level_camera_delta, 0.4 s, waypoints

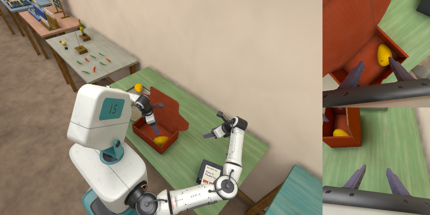R 299 884 632, -29 86 41, 82 -1 58, 68. L -26 909 694, 28 96 6, 20 0 -98, 82. Base. Camera 1046, 0 72 69, 100 0 0

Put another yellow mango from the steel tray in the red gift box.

R500500500500500500500 L407499609499479502500
